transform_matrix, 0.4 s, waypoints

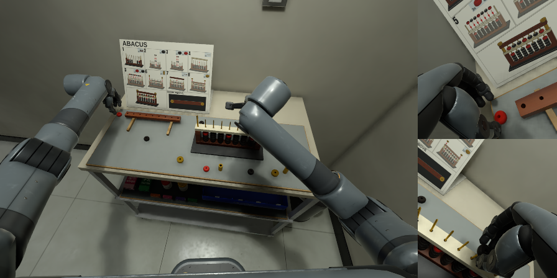R 562 -149 171, 1 0 -100, 99 -15 1, 16, tips 16 30 124, 25 62 124, 6 62 125, -13 41 60. L 763 404 63, 0 0 -100, -100 -2 0, 34, tips 16 -21 123, 26 -72 125, 6 -72 125, -13 -40 66. Camera 125 -2 633, 62 -2 -79, -3 -100 0
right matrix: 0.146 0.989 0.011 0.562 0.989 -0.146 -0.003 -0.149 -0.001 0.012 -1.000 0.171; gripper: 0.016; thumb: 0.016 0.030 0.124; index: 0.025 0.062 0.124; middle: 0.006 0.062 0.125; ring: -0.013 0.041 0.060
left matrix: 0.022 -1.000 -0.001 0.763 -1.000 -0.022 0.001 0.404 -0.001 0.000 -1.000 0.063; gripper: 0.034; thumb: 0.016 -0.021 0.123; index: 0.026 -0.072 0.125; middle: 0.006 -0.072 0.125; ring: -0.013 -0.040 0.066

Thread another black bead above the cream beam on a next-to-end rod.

right matrix: 0.146 0.989 0.012 0.562 0.989 -0.146 -0.002 -0.149 0.000 0.012 -1.000 0.138; gripper: 0.001; thumb: 0.016 0.036 0.123; index: 0.025 0.061 0.124; middle: 0.006 0.058 0.124
left matrix: 0.023 -1.000 -0.001 0.763 -1.000 -0.023 0.001 0.404 -0.001 0.001 -1.000 0.062; index: 0.025 -0.072 0.125
